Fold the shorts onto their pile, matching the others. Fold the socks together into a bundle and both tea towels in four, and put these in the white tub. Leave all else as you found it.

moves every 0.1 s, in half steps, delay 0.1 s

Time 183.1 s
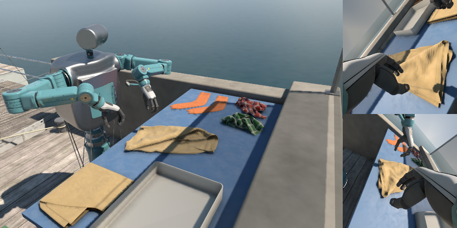C527 R429646509500600500583500556039t516520624i521574625m504574625e341601483 L470654563500600500436500577038t515479624i521427625m504426625e490616646

B560488495
B560488495
B556489495
B550490496
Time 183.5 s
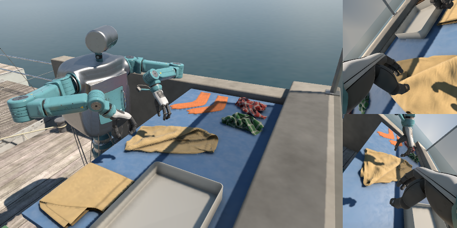C527 R444647491500600500583500555039t516520624i521574625m504574625e353601468 L486654545500600501437500578038t515479624i521427625m504426625e504616630

B541492497
B530494497
B517496498
hold
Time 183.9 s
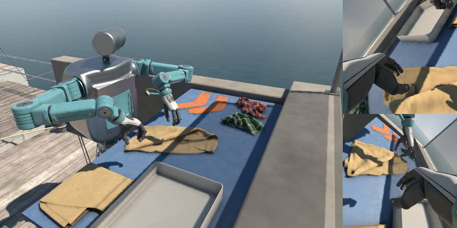C527 R455647477500600500584500554039t516520624i521574625m504574625e366601453 L497654531500600501438499579038t515479624i521427625m504426625e519616613

hold
hold
hold
hold
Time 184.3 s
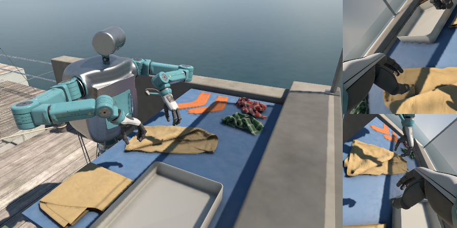C527 R455646478500600500584500554039t516520624i521574625m504574625e365601454 L496654531500600500438500578038t515479624i521427625m504426625e519616613

hold
L504506501500504500500
L510512503500508500500
L518520503500514500500
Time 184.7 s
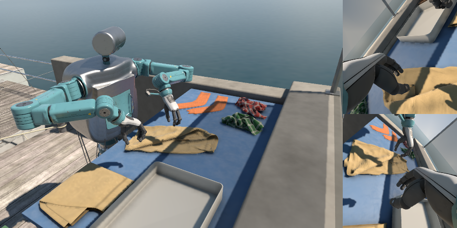C527 R455646478500600500584500554039t516520624i521574625m504574625e365601454 L497655531500600501440500580038t515479624i521427625m504426625e519616614

L522526504500520500500
L525536506500524500500
L527542506498528501500
L525546506498530501500
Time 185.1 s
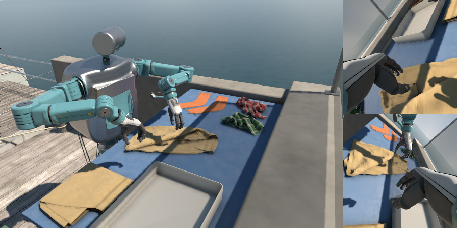C527 R455646478500600500584500554039t516520624i521574625m504574625e366601454 L503662532500600500455500589038t515479624i521427625m504426625e519620622

L522546504500530500500
L516546503500530500500
L514548502500528500500
L511548503500522500500
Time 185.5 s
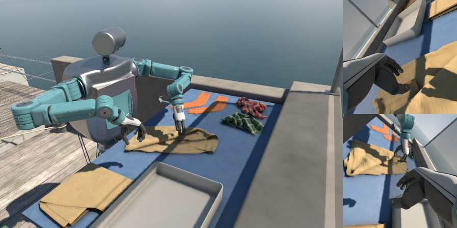C527 R455646478500600500584500554039t516520624i521574625m504574625e366601454 L507672533500600500476500597038t515479624i521427625m504426625e518624628

L506548502500514500500
L504544499500508500500e497512503
L502538499500506500500
L502528501
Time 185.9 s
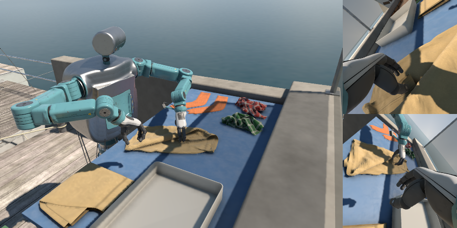C527 R455646478500600500584500554039t516520624i521574625m504574625e366601454 L508681533500600500484500599038t515479624i521427625m504426625e518627628

L500518500
L500510500500502500500
hold
hold
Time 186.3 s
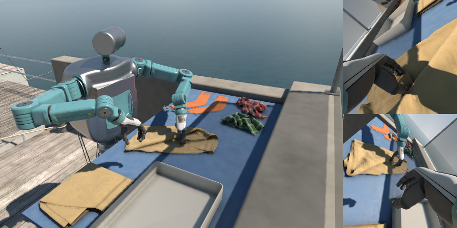C527 R455646478500600500584500554039t516520624i521574625m504574625e366601454 L508684533500600500485500599038t515479624i521427625m504426625e517628628

hold
Lt500495500i500505500m500504500
hold
Lt500495500i500506500m500504500
Lt500495500i500506500m500504500
Lt500495500i500506500m500504500
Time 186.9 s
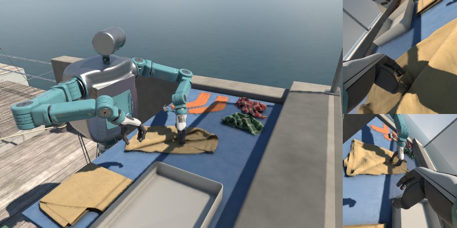C527 R455646478500600500584500554039t516520624i521574625m504574625e366601454 L508684533500600500485500599028t515475625i521433626m504431625e517628628

Lt500495500i500506500m500504500
Lt500495500i500506500m500504500
Lt500495500i500506500m500504500
Lt500495500i500506500m500504500
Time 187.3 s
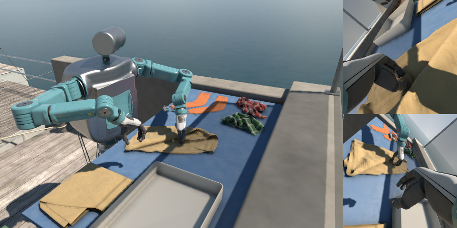C527 R455646478500600500584500554039t516520624i521574625m504574625e366601454 L508684533500600500485500599018t515470625i521439626m504435625e517628628

Lt500495500i500506500m500505501
Lt500495499i500507499m500505500
Lt500494500i500507499m500505500
Li500506499m500506500
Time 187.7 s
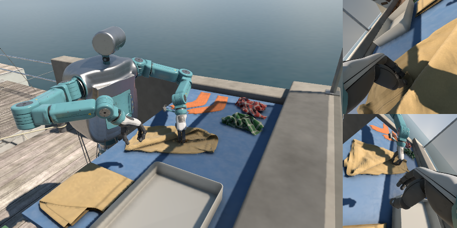C527 R455646478500600500584500554039t516520624i521574625m504574625e366601454 L508684533500600500485500599006t515464625i521446626m504441626e517628628

Lt500495500i500506499m500505500
Lt500492499m500506499
Lt500494499i499503499m500506499
Lt500496498m500506499
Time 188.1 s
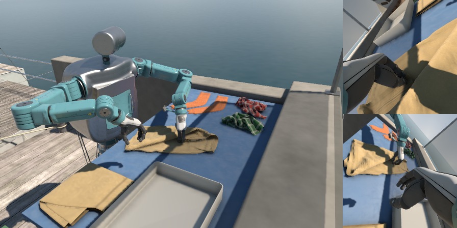C527 R455646478500600500584500554039t516520624i521574625m504574625e366601454 L508684533500600500485500599000t515463626i522449626m504447626e517628628

Lm500506499
Lt501488496i499507497m500503498
Lt502474491i498516494m501506496
Lt505462482i497523488m501510493
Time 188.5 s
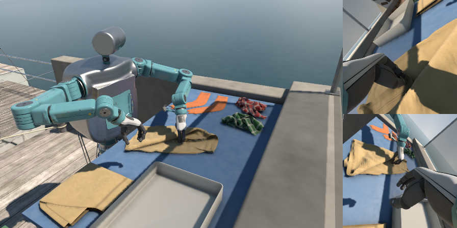C527 R455646478500600500584500554039t516520624i521574625m504574625e366601454 L508684533500600500485500599000t515464625i521449626m504450626e517628628

Lt505460480i496526487m501512493
Li495524487
L499502502
Lt506462480i496524487
